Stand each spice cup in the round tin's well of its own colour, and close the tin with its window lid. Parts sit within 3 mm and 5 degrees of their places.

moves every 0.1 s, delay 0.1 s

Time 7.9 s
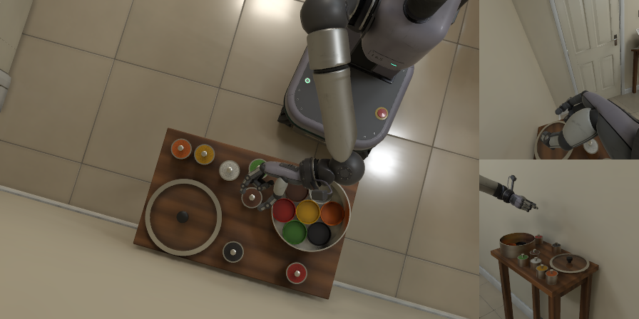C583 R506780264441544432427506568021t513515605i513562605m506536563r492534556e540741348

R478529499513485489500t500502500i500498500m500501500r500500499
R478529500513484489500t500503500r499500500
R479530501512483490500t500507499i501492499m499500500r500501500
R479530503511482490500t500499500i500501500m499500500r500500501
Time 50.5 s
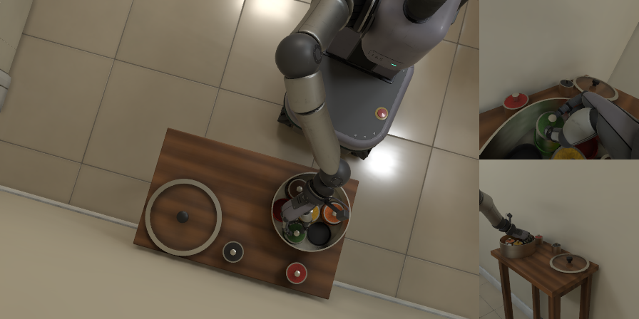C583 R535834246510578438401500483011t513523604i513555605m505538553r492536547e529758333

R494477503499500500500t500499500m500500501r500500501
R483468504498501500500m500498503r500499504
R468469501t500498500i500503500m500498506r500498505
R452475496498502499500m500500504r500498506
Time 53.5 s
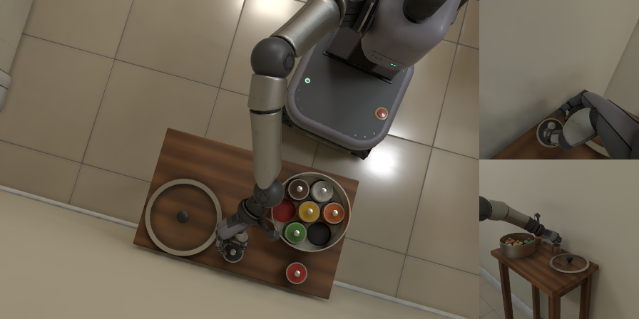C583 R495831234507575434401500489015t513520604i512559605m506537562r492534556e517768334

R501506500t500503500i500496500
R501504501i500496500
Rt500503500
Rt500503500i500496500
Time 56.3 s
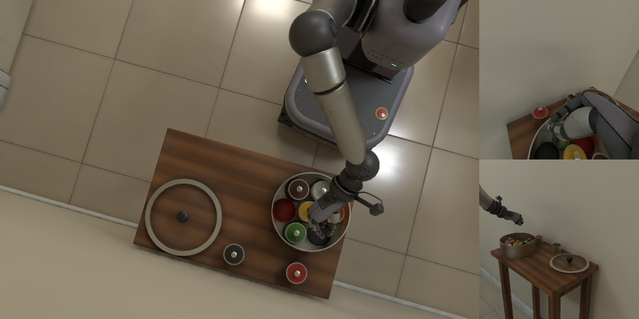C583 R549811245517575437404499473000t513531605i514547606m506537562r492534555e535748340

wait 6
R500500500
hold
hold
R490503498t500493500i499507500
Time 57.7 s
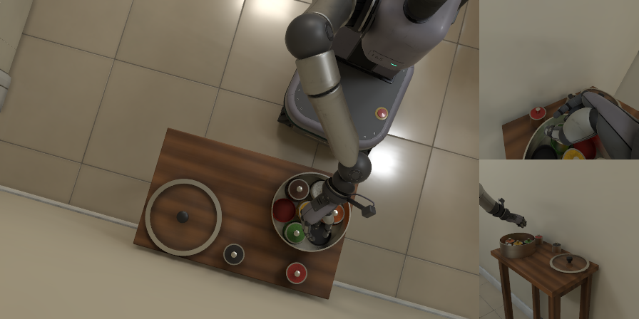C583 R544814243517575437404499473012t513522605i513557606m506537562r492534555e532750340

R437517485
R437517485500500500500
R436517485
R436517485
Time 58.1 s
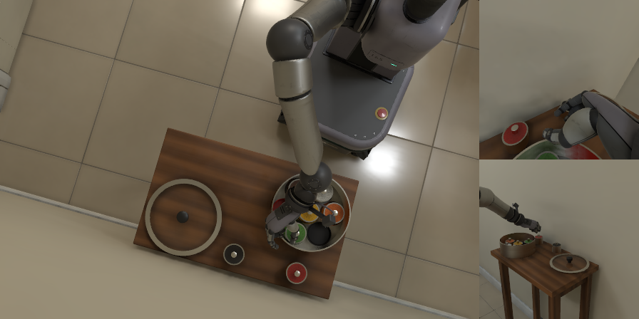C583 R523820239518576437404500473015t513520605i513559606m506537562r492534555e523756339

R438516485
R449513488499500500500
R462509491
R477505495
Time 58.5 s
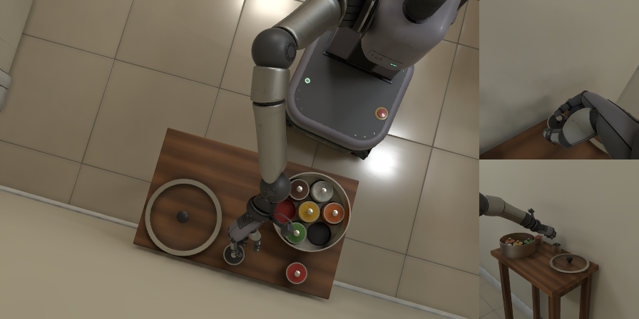C583 R502826234518576437404500473016t513520605i513559606m506537562r492534555e517765338

R487502497
hold
R498499499500500500500
hold
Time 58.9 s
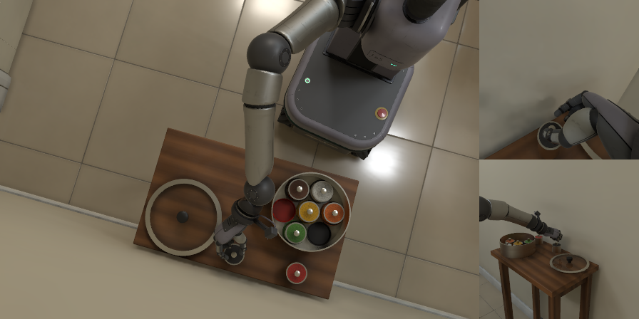C583 R496827232518575437404500472016t513520605i513559606m506537562r492534555e515768337

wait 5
R502499501
hold
hold
hold
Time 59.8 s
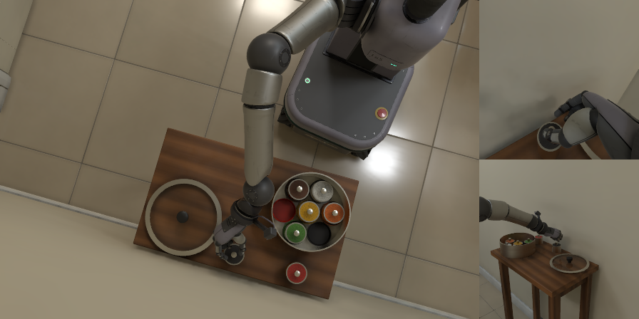C583 R496827232518575437404500472016t513520605i513559606m506537562r492534555e515768337

R502503500
R503508501
R503513501
R502515501t500502500i500498500
R501513500
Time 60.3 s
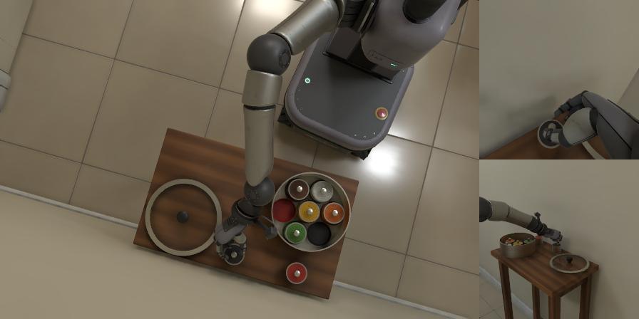C583 R496830232518575437404500472016t513520605i513559606m506537562r492534555e515769336

R501510500t500506500i500495500
R501506500t500506500i500494500
R501504501t500506500i500494500
Rt500506500i501493500
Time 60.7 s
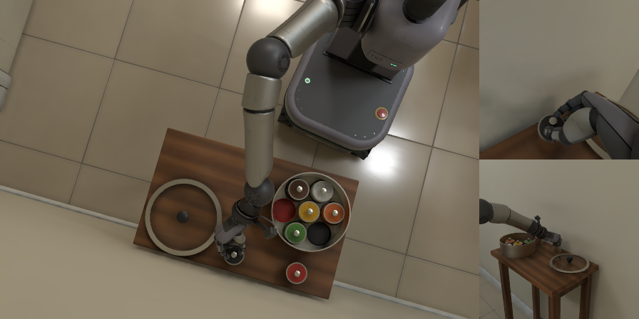C583 R496834232518575437404500472009t513524605i513555606m506537562r492534555e515770335

Rt500502499i500497499
Rt500506498i501493498m500500499r500500499
Rt501510496i502490496m500500497r500500497
Rt501512496i502489496
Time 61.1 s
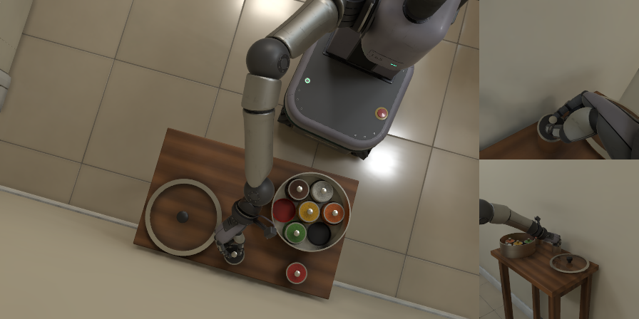C583 R496834232518575437404500472003t513528605i513551605m506537562r492534555e515771335

Rm500500497
R501493500t501510497m500500497r500500498
R502484501i501490497r500500498
R508472502i501491497m500500497r500500498
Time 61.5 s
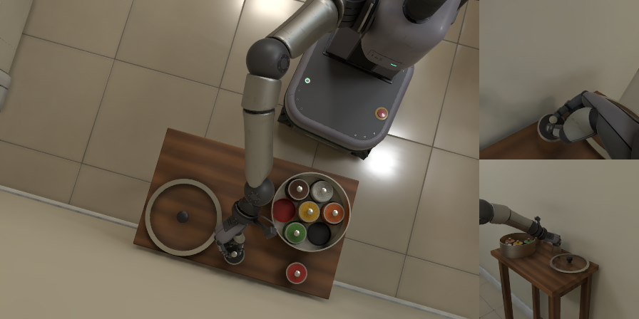C583 R496834232518575437404500472002t513529604i514550605m506537559r492534552e515771335

R518463505r500500498
R532458508m500500497r500500498
R547458511500501501500t501509497r500500498
R558463514
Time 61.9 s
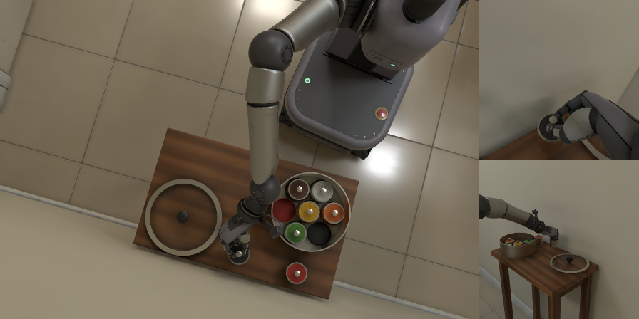C583 R500824233518575437404500472002t513529604i513550605m506537556r492534550e517764338

R565470516m500501498r500501498
R568477516
R570483517
R568489516
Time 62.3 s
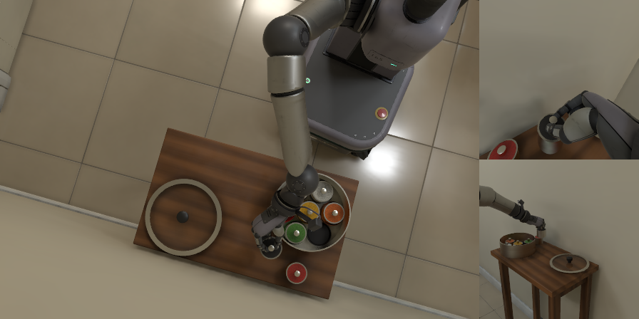C583 R521813238517575436404499473003t513529604i513550605m506538553r492535547e524754341

R563494515r499501500
R554498513
R543502510
R530505508
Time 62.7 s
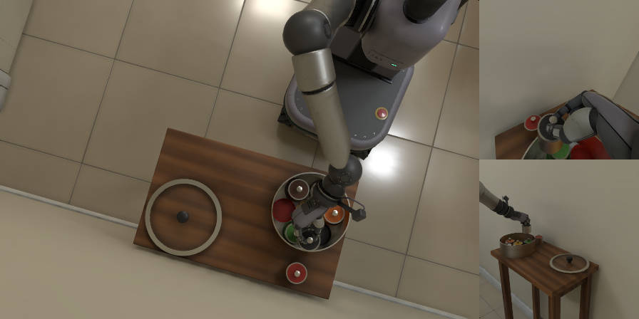C583 R542811242517575436404499473003t513528604i513550605m506538553r491536547e533749341

R518506505
R510505503
hold
hold
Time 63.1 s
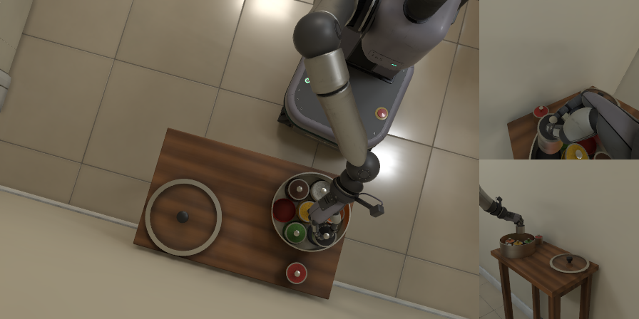C583 R550813244517575436404499473003t513528604i513550605m506538553r491536547e537748340

hold
R500499500
hold
R500500500
R501504501
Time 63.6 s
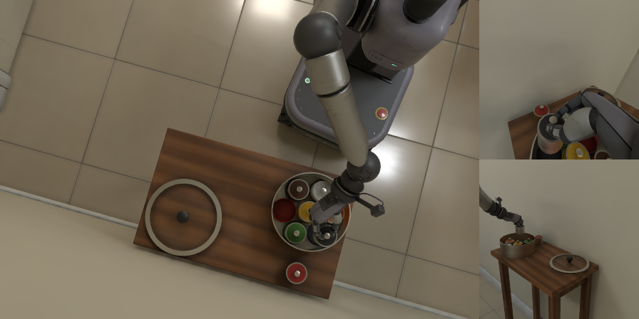C583 R550813244517575436404499473003t513528604i513550605m506538553r491536547e537748340

R501509501
R501518501
R500526500
R500532500
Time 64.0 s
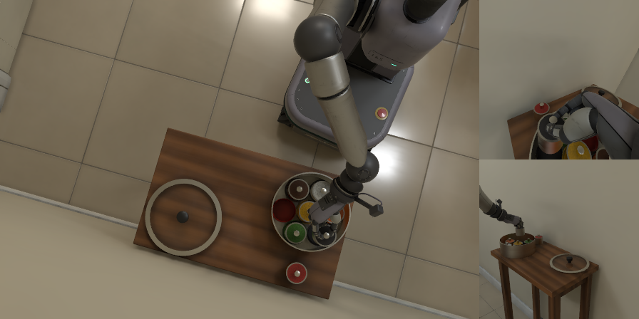C583 R550817244517575436404499473003t513529604i513550605m506538553r491536547e537749338

R500532500
R501529501
R501524501
R501518501
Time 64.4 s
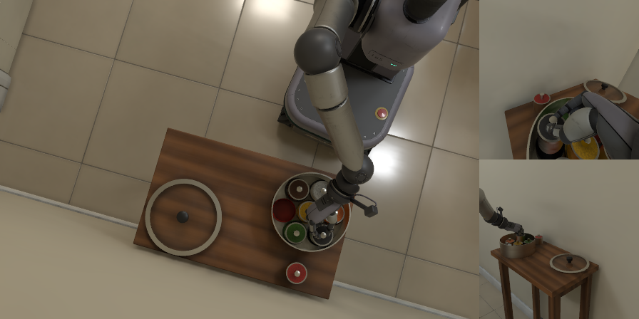C583 R550827244517575436404500473003t513528604i513550605m506538553r491536547e538752334

R501514501
R501509501
R501507501t501507498i501493498
R500504500t500502499i500498499
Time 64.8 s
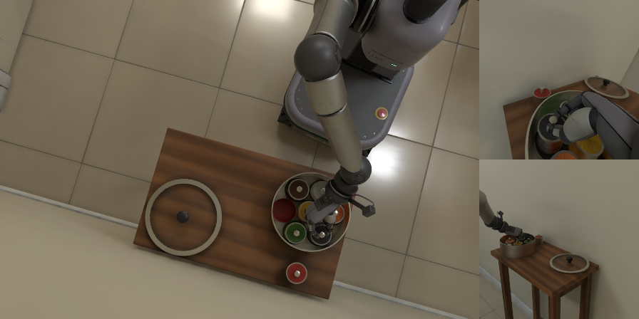C583 R550832244517575436404500473003t513528604i513550605m506538553r491536547e538755331

R500502500t500499500i500501500
Rt500498500i500502500
Rt500497500i500503500
Rt500496500i500504500
R501500500m500500501r500500501
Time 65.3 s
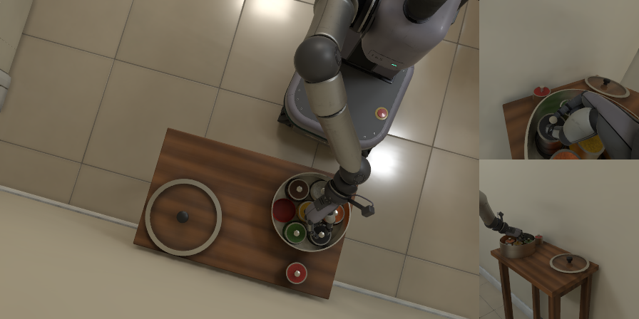C583 R550833244517575436404499473006t513526604i513552605m506538553r491536547e538756331

Ri499503500m500499504r500499504
Rm500498506
Rt500499500i500501500m500499506r500499505
Rr501499504
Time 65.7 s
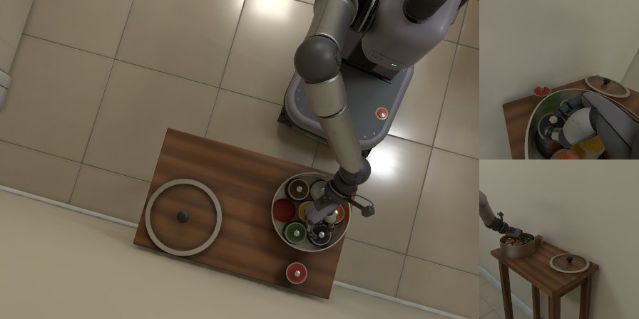C583 R550833244517575436404500473011t512523604i512556605m506537556r491535550e538756331

R500499501m499500504r501499504
Rm499500502
Rm500500502
hold
hold
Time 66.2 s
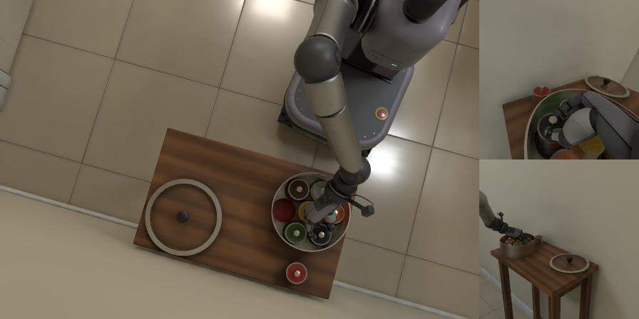C583 R550833244517575436404499473011t512522604i513557605m505536562r492534555e538756331

R500491500
R499482498
R495472491
R489468482t500497500i500503500
R480472468
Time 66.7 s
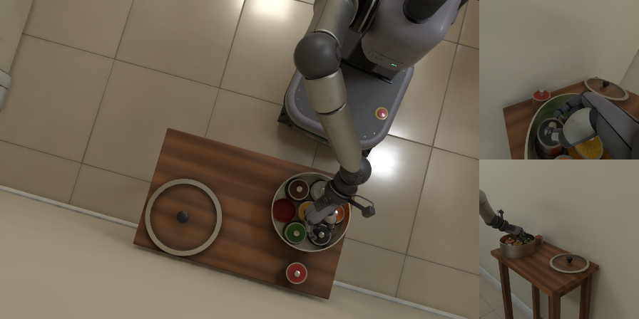C583 R549829243517575436404499473011t512522604i513557605m506536562r492534555e538754332

R473481457500499500500t500497500
R470494454
R472504457500499500500
R479510466
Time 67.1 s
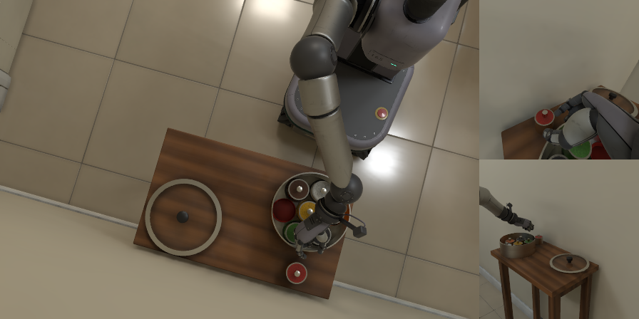C583 R541822231518576437404500473016t512519604i513560605m506536562r492534555e536757330

R485513475
R492512485
R496509493
R499505498
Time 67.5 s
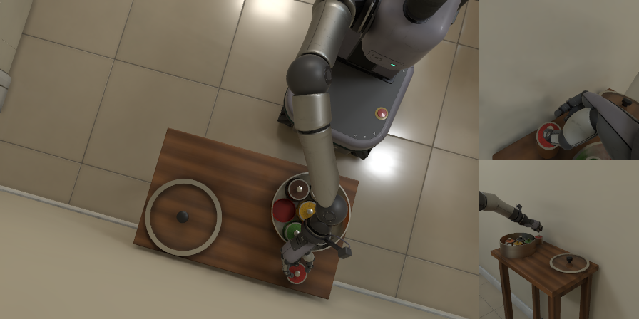C583 R535826221518576437404500472016t512519604i513560605m506536562r492534555e535766324

R500502500
hold
hold
R501504501
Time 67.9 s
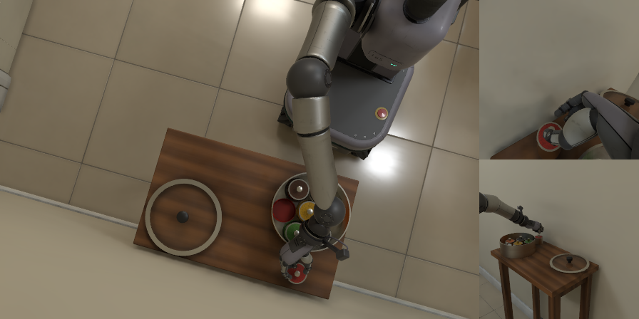C583 R534827221518575437404500472016t512519604i513560605m506536562r492534555e535767324

R501509501
R501514501
R501516500i500499500
R501514500t501505499i500495499
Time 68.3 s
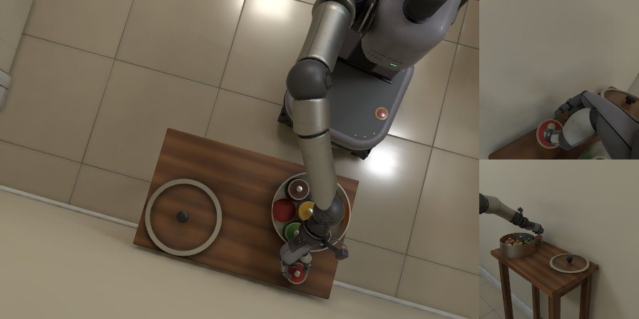C583 R534830221518575437404500472016t512519604i513560605m506536562r492534555e535768323

R501510500t500503500i499497500
R501506501t500504500i499496500
R501504501i500496501
Rt500503500i501495500
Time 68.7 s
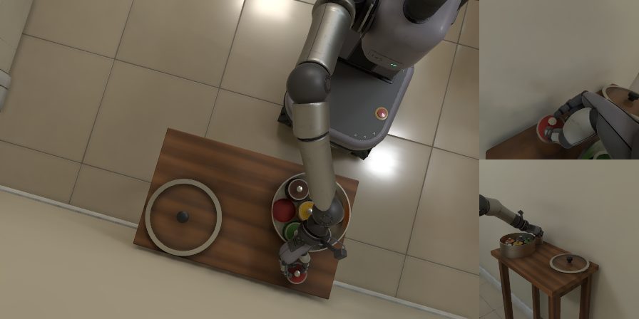C583 R534834221518575437404500472011t513523604i512556605m506536562r492534555e535770322

Rt500503501i501494500
Rt500503501i501494500
Rt500504500
Rt500506500i500499500
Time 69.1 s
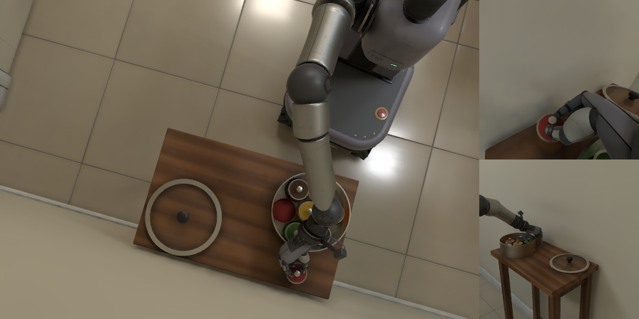C583 R534835221518575437404500472005t513525605i513550606m506536562r492534555e536770322

Rt500505498i500495498
R501495500t501509497i502490496m500500498r500500498
R500487500t501510496i502487495m500500497
R500477501500503500500i502489496r500500497
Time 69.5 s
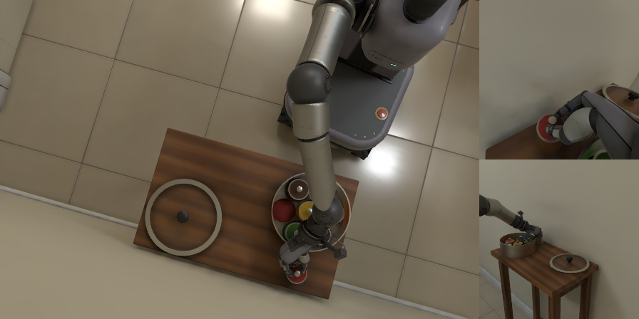C583 R534834221518575437404500472003t513527605i514549605m506537561r492534554e536770322

R501470502500508500500m500500497
R501466505500514500500m500500497r500500498
R502464509500518500500r500500498
R500464515500521500500i501490497m500500497r500500498
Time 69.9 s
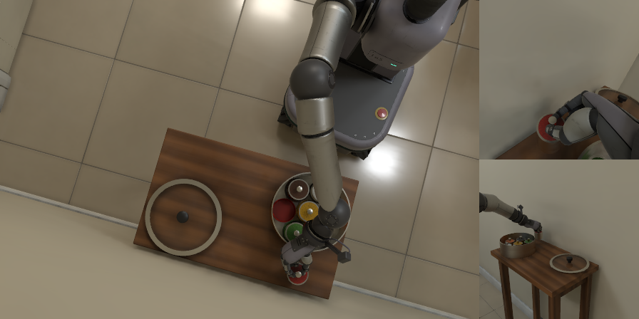C583 R534825221512575435402500482003t513527604i514548605m506537557r492534552e537767323

R500465520500522500500r500500498
R499469525500523500500m500500498r500500498
R498473530500523500500m500500498r500500498
R497479533500523500500
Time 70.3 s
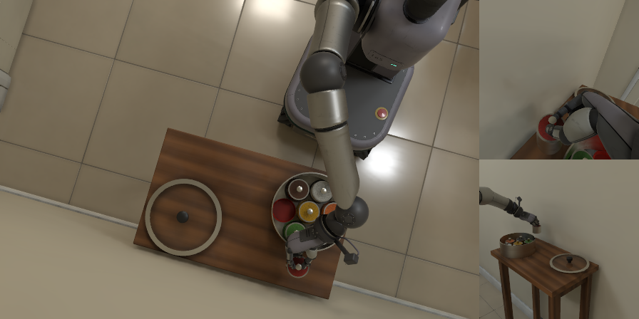C583 R533814228495575434400500507003t513527604i513548606m506537555r492534549e541761325

R497483536500523500500
R496488537500523500500m500501499r500501499
R496491538501523500500
R495495538501523500500
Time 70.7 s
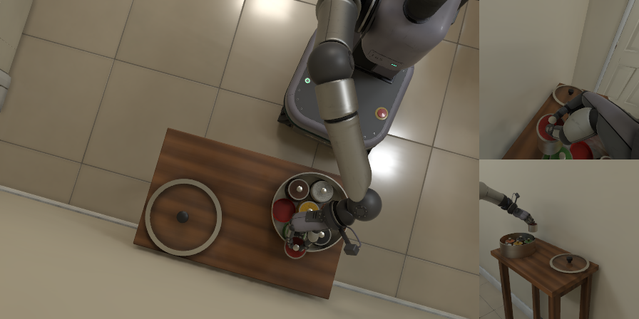C583 R531809240479575438406501533003t513527604i513548606m506537553r492534548e544756328

R495498538501523500500
R496502536500522500500r499501499
R496505533500520500500
R497507527500517500500
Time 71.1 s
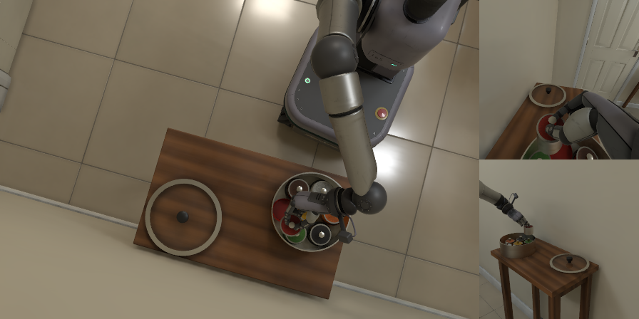C583 R529809252464576446417501556003t513527604i513548606m506538553r491535547e546753330

R498508521501514501500
R499508514501510500500
R500507508500507500500
R500505504500504500500
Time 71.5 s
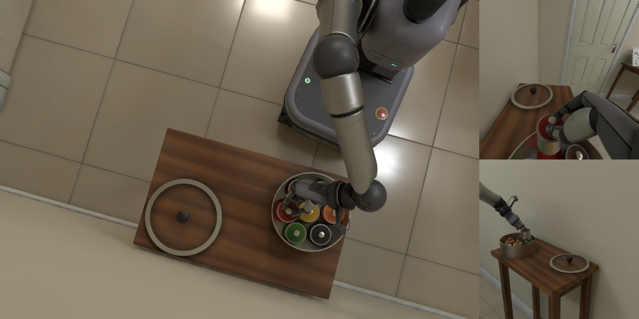C583 R528811259456576452427500568003t513527604i513548606m506538553r491536547e546753330

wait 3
R501499500
hold
R501500500
R501505501
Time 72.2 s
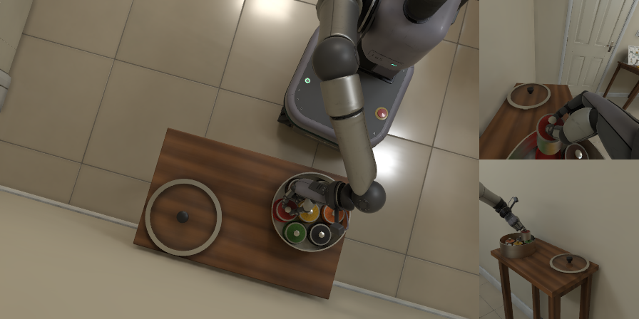C583 R528812260454576453429500570003t513527604i513548606m506538553r491536547e546753330

R501512501500500501500
R501521501
R501527501
R501531501
